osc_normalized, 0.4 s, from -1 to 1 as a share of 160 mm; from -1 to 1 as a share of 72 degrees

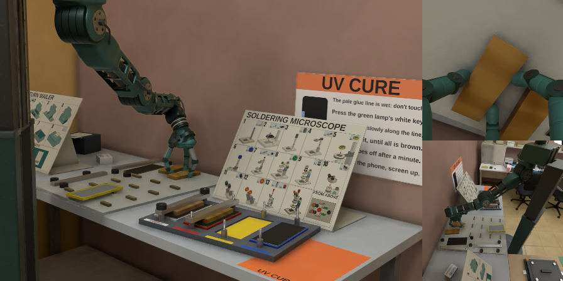R 372 422 23, 0 0 -100, -63 78 0, 56, tips 0 -41 153, 30 17 152, -29 17 152. Base. Camera 237 -1385 467, 13 98 -18, 99 -13 2

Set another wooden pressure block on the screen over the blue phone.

[0.004, 0.010, 0.106, 0.005, -0.002, 0.004, 0.45, 0.000, 0.000, 0.000, 0.007, -0.012, 0.001, 0.000, -0.006, 0.000, 0.000, 0.000, 0.000]
